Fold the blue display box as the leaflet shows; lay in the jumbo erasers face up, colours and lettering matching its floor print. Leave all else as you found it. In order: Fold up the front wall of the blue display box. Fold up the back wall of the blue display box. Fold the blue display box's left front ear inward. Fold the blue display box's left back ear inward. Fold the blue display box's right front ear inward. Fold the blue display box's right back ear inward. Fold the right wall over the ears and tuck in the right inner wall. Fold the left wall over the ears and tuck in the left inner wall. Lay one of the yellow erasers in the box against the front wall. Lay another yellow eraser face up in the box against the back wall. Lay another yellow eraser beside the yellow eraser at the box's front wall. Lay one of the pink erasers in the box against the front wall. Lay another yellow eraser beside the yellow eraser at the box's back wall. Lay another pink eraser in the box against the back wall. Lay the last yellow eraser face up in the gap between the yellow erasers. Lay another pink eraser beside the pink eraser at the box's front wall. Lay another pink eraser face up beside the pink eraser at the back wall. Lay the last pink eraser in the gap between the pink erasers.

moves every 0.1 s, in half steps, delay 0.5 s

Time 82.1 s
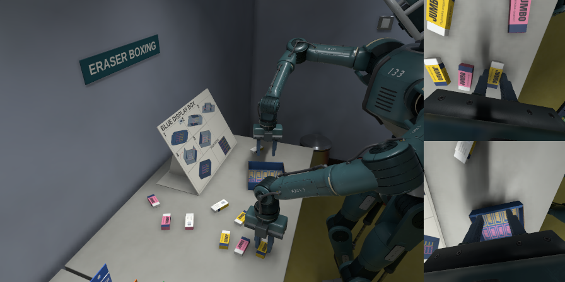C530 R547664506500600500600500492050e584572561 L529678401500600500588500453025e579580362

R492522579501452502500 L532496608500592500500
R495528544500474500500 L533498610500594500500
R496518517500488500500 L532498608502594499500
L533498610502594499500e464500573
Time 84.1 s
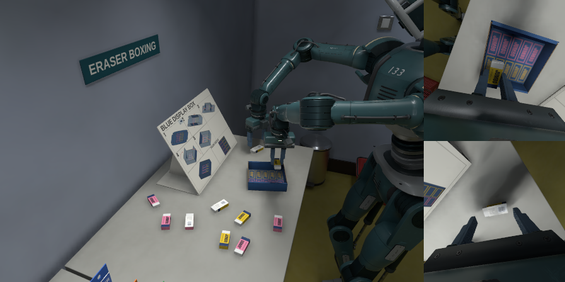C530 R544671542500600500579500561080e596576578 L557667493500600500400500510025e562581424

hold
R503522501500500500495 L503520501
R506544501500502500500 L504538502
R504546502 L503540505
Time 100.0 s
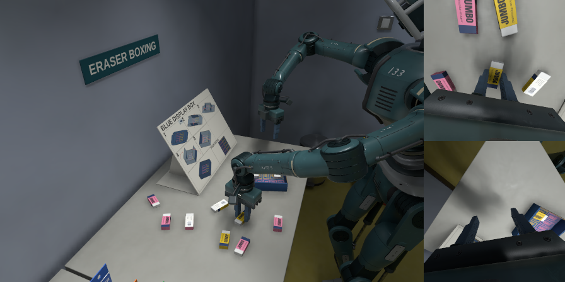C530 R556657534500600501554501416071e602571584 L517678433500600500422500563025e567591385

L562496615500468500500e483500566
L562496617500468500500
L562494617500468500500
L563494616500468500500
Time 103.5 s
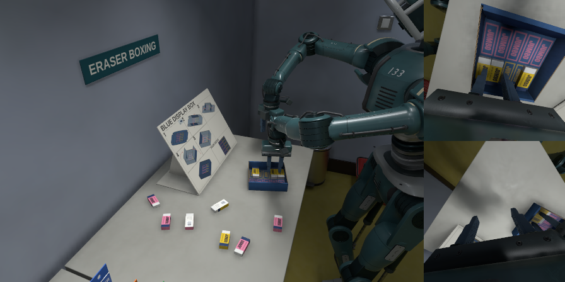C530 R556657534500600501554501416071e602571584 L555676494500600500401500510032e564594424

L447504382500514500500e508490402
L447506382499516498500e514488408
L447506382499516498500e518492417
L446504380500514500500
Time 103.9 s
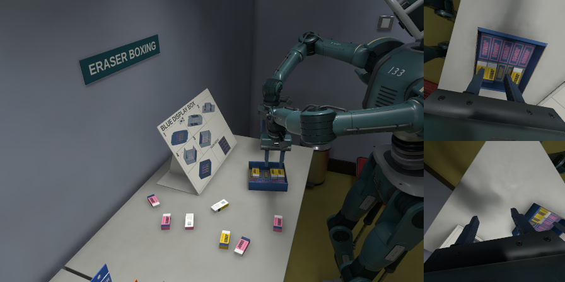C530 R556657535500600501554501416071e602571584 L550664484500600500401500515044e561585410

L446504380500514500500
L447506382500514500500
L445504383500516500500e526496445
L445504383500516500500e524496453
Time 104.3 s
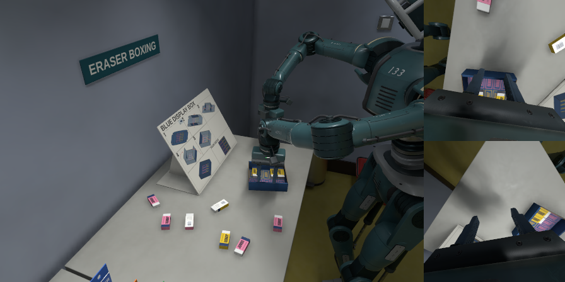C530 R556657534500600501554501416071e602570584 L540665461500600500403500525044e563583394

L447504385498514501500e519502466
L451506391498514501500e518506472
L465516420500510500500e508510487
L479526454500506500500
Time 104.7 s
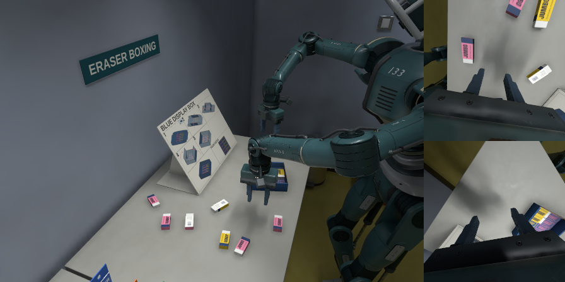C530 R556657534500600501554501416071e602570584 L528666435500600501406500535044e569583378

L491518482
hold
hold
hold
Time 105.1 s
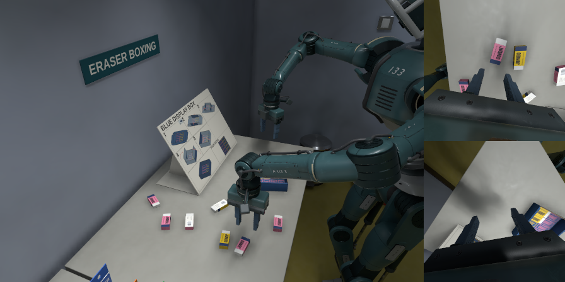C530 R556657534500600501554501416071e602571584 L516668407500600500411500546044e574584369

hold
L497518499500500500496
L496536500
L497540499
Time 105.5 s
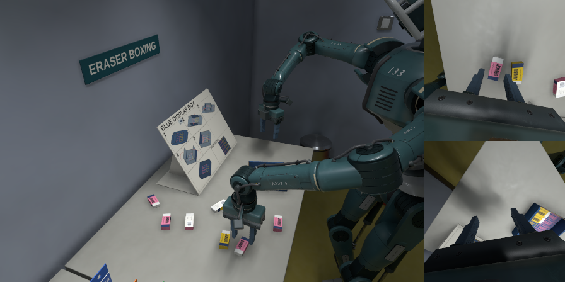C530 R556657534500600501554501416071e602570584 L514671403500600501412500548044e574585369

L497530499
L500516500
hold
hold
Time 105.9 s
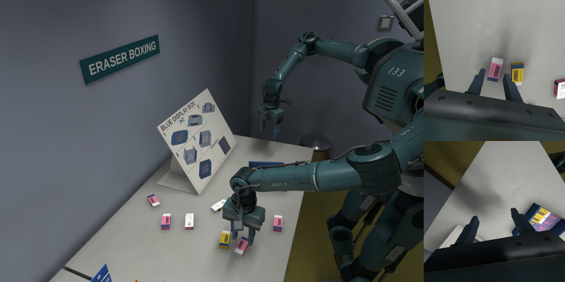C530 R556657534500600501554501416071e602570584 L514673403500600500412500547040e574586370

L500500500500500500482
hold
hold
hold
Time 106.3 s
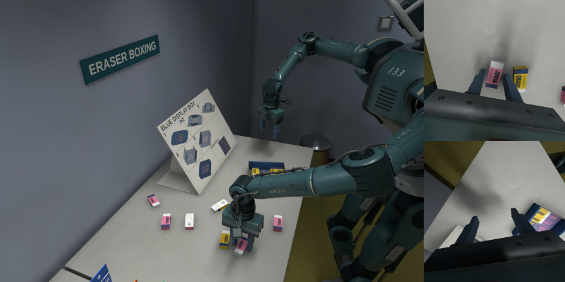C530 R556657534500600501554501416071e602570584 L514679404500600501412500547040e573590372

hold
hold
L500500500500500500496
hold
hold
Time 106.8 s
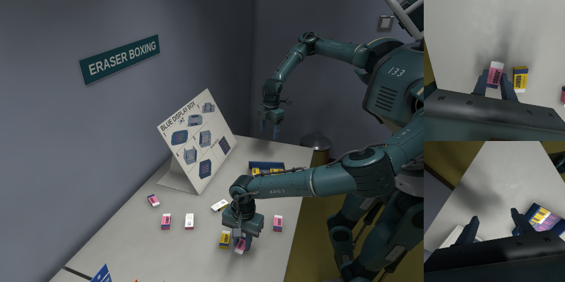C530 R556657534500600501554501416071e602570584 L514679404500600501412500548026e573590372

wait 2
L500474500
L502446503
L510436520500498500500
L524444541499494498500e500464493
L540464572499490498500e495474503
L552484595500486500500e490486514
L559496602500484500500e485494524
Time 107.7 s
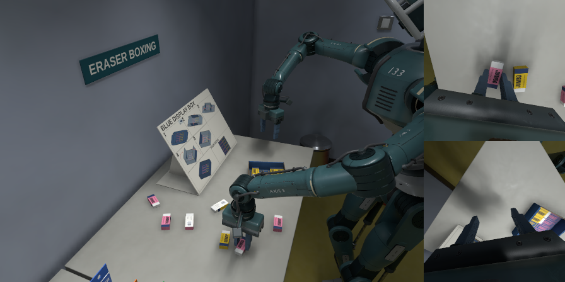C530 R556657534500600501554501416071e602570584 L514677404500600501412500547025e573589371

L558496603500484500500e481496534
L559498605500484500500e476498544
L559498605502484499500e474500552
L560496604502484499500
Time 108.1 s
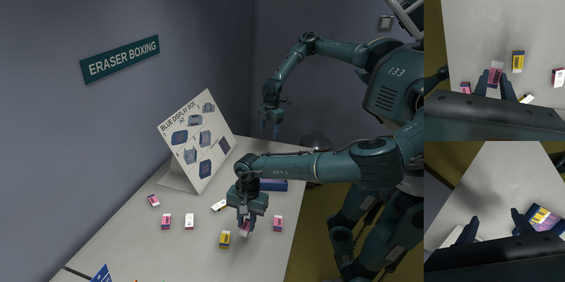C530 R556657534500600501554501416071e602571584 L518665412500600500410500544025e574582369

L559494605500484500500
L560498604500484500500
L558496603502484499500e480502575
L555496600502484499500
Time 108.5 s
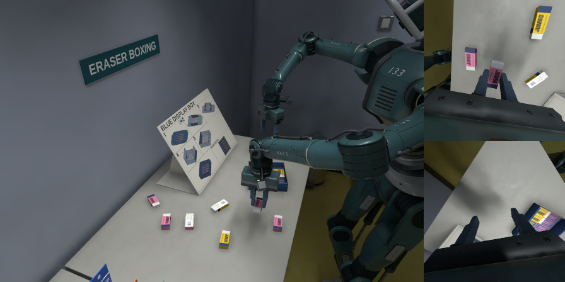C530 R556657534500600501554501416071e602571584 L531664435500600500406500533025e569581376

L553498592500486500500
L537512564500490500500
L518522536500494500500
L509518513
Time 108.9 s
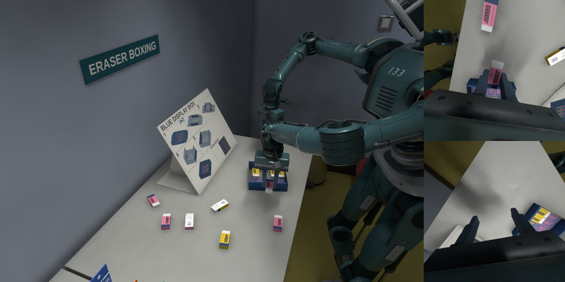C530 R556657534500600501554501416071e602570584 L544664458500600500402500521025e564583390

L502508503
hold
hold
hold
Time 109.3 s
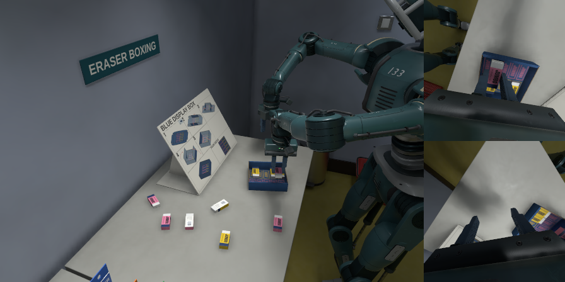C530 R556657535500600501554501416071e602571584 L555665478500600500401500511025e562586407

L502514496
L503530493
L503536493
L501530494
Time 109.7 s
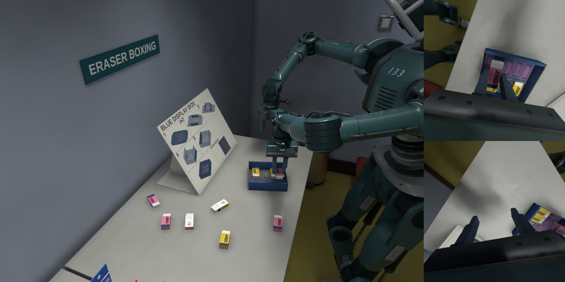C530 R556657534500600501554501416071e602571584 L556667479500600500401500510025e562586408

L500524496
L499522498
L499520498
L501516497500500500510
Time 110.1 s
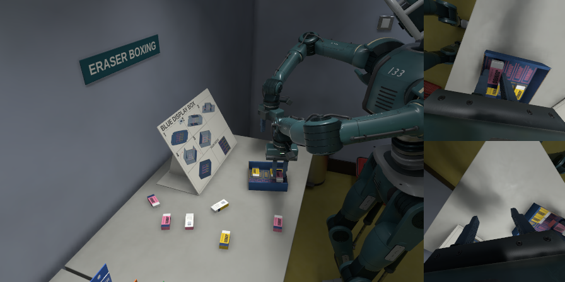C530 R556657534500600501554501416071e602571584 L556672478500600500401500510025e562589408

L501510497500500500507
L500504500
hold
hold
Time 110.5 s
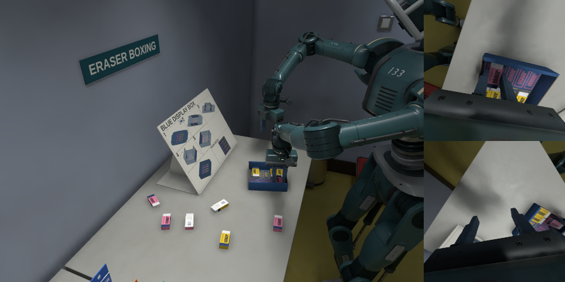C530 R556657534500600501554501416071e602571584 L556677477500600500401500511025e563592408

hold
L500470500e496478498
L496440498500498500512e493462490
L489434486500482500500e495460474
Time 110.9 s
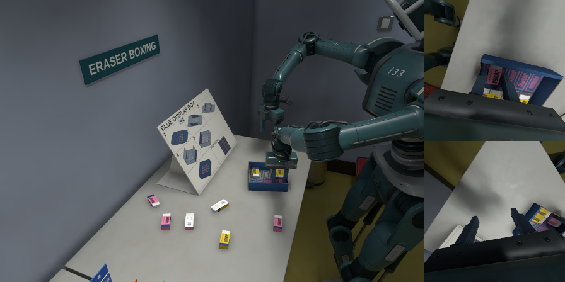C530 R556657534500600501554501416071e602571584 L556678477500600500401500510032e563593408

L476446470500460500500e499470465
L460470452500436500500e503482453
L447492437500416500500e507496445
L443504430500408500500e511500443
L444504429500406500500e510500453
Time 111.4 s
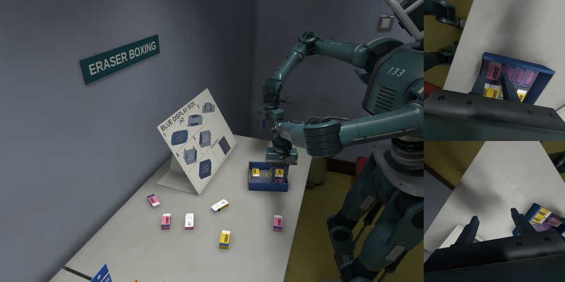C530 R556657535500600501554501416071e602570584 L556670476500600500400500508039e562587405

L443504430500406500500
L440504429498406501500
L442504428498406501500
L443504430500408500500e511500469
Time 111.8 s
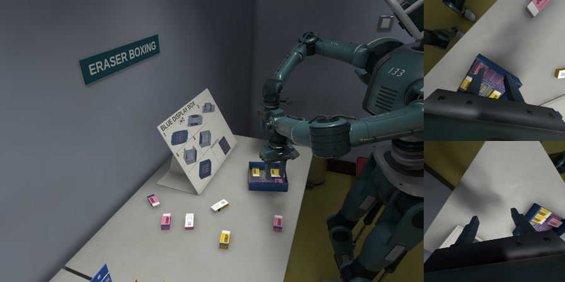C530 R556657534500600501554501416071e602571584 L548664467500600500406500465044e563585397

L444504429500408500500e508496476
L443502430498406501500
L443504430498406501500
L443504430499408503500
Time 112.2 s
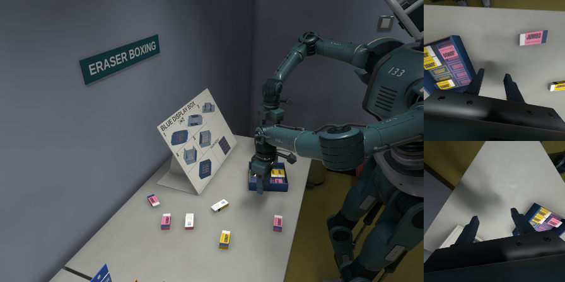C530 R556657534500600501554501416071e602570584 L535665452500600500451500413044e565585387

L443504430499406503500
L443502430500406500500e499504503
L445504433500408500500e497504509
L449506440498414501500e495508515
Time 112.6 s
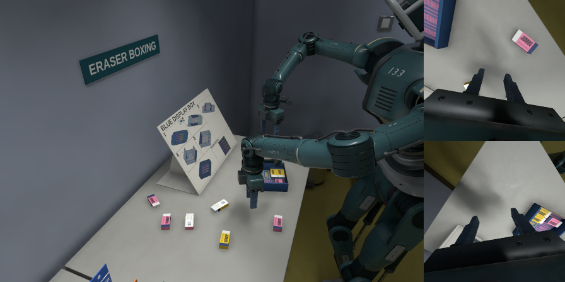C530 R556657534500600501554501416071e602571584 L521666434500600500528500404044e568586380

L463516457498440501500
L478522474499470503500
L491518489501488502500
hold
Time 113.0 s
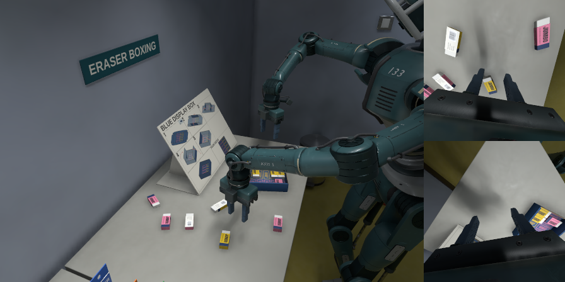C530 R556657534500600501554501416071e602570584 L509667419500600500584500446044e568587380

hold
hold
hold
L497518499498500501496
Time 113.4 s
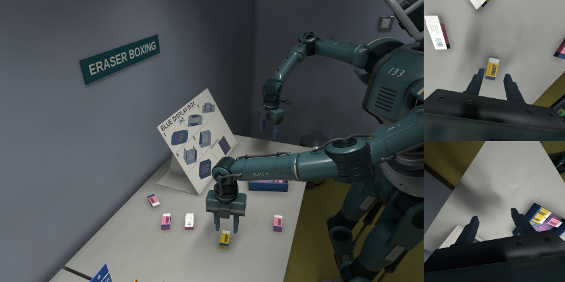C530 R556657534500600501554501416071e602571584 L502670410500600500598500481044e568591383

L494536502
L495540503
L498530501
L500516500
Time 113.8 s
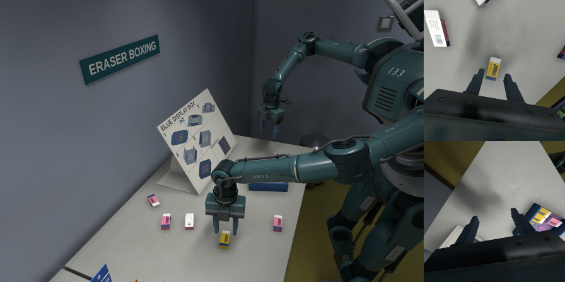C530 R556657534500600501554501416071e602571584 L502671410500600500598500482044e568591383

hold
hold
L500500500500500500482
hold
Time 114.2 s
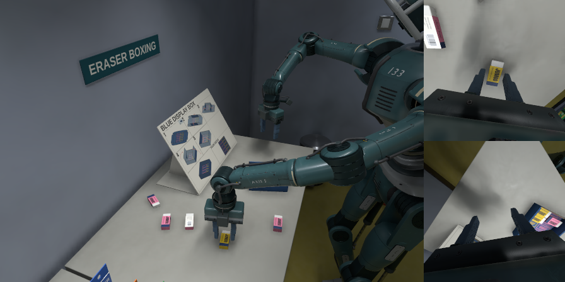C530 R556657534500600501554501416071e602571584 L501678411500600500598500482040e567595387

hold
hold
hold
hold
L500470500500500500496
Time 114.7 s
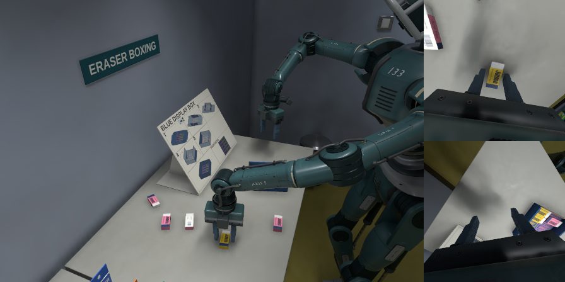C530 R556657534500600501554501416071e602571584 L501679411499600500598500482033e567596388

L502442503500504500500
L510434520500520500500
L522448541501542497500e500464486
L532468565501566497500e498474497
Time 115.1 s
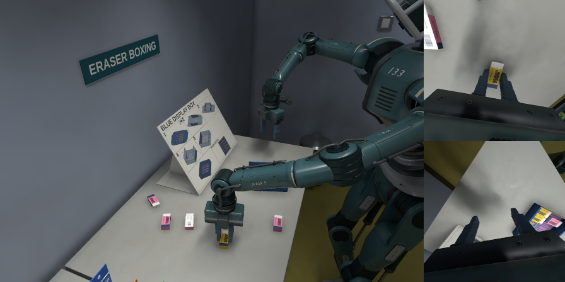C530 R556657534500600501554501416071e602571584 L501679411499600500598500482025e567596388

L542488580500584500500e497486502
L548498588500594500500e493494514
L548498588501594497500e493496522
L546498589501594497500e489498531
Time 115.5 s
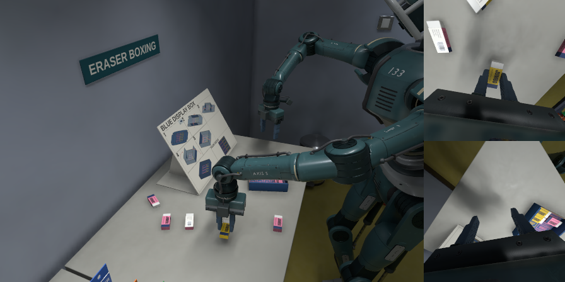C530 R556657534500600501554501416071e602571584 L502668414499600500596501471025e568590383

L546498589500592500500e488498534
L546496589500592500500e491500534
L548498588502594499500e488500544
L548498588502594499500
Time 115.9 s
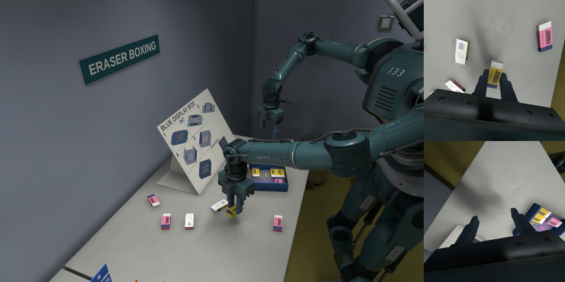C530 R556657534500600501554501416071e602570584 L513665433500600500553500415025e566586385

L548496588500592500500
L548498588500594500500
L547498587500594500500e493500562
L545498588499592498500e495498570
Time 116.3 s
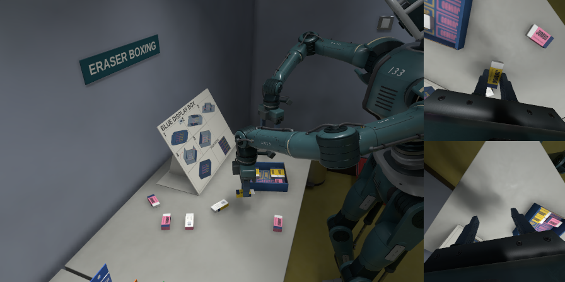C530 R556657534500600501554501416071e602570584 L522664450500600500494500400025e564586391

L545496588499592498500e500500569
L546498585502592499500e503506567
L541500578502586499500e507508562
L528512554500560500500e507508548
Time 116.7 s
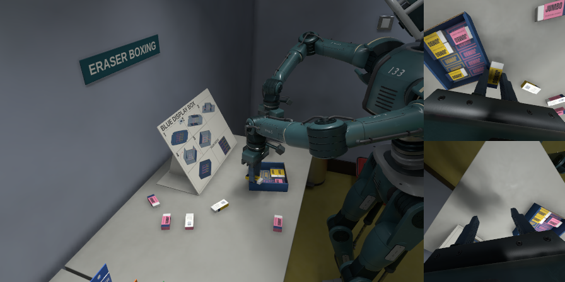C530 R556657534500600501554501416071e602570584 L532664469500600500430500428025e562587402

L517524530501530502500
L506518513501512502500
hold
L500500500
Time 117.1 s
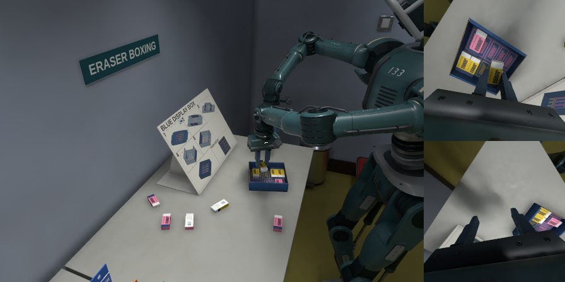C530 R556657534500600501554501416071e602570584 L542663488500600500401500489025e562587417

hold
hold
hold
hold
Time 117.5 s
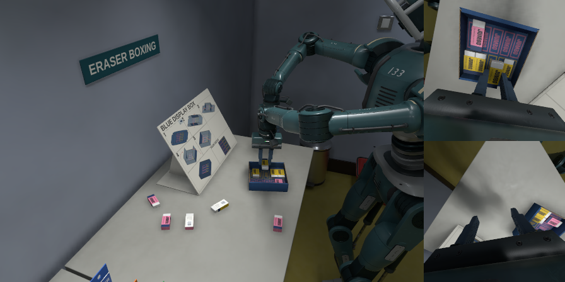C530 R556657534500600501554501416071e602571584 L545667494500600500401500511025e563589424

L500518500
L500538500499498498500
L498542501
L495532503
L489520502501500502500
L482510502
L478504502
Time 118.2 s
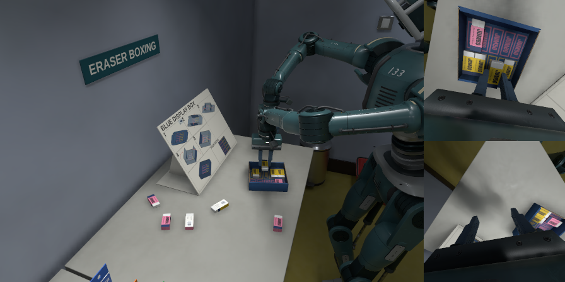C530 R556657534500600501554501416071e602571584 L545671494500600500401500510025e564592425

L479500504
hold
L496498500500500500510
L499500498500500500507
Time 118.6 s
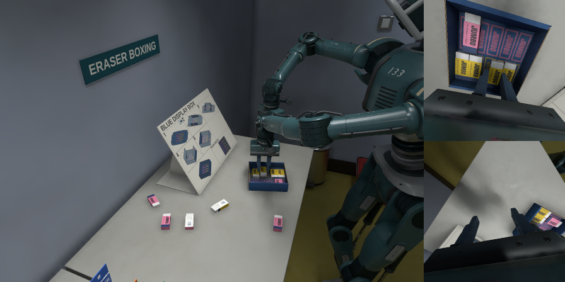C530 R556657534500600501554501416071e602571584 L543676495500600500400500510025e565595427

hold
L500500500
hold
hold
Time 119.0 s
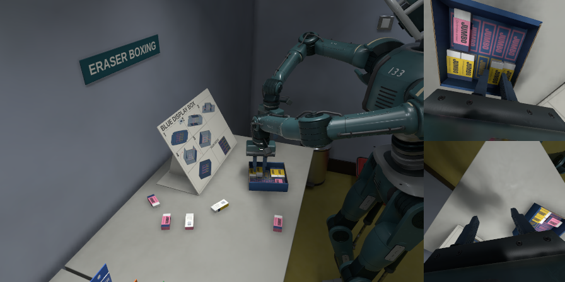C530 R556657534500600501554501416071e602571584 L540676495500600500400500510027e565595429

L498472501
L499446498500496500512
L501444480500476500500e485458469
L504458462500452500500
L503480443500430500500
L506496432500416500500
